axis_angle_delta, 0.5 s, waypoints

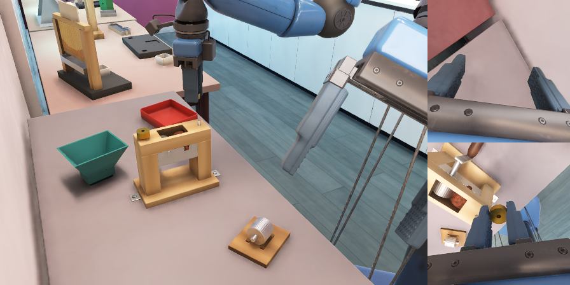R 502 -190 187, 0 0 -100, -46 -89 0, 25. L 473 339 321, 56 18 -81, 75 -53 40, 94. Base. Camera 631 536 504, -20 -84 -51, -97 24 -1

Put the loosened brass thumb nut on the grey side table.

right position: -0.2 -6.3 -11.6; rotation: 0.00 0.01 -1.00 29.8; gripper: 1.5
left position: 0.0 0.0 0.0
base: 0.0 0.0 0.0
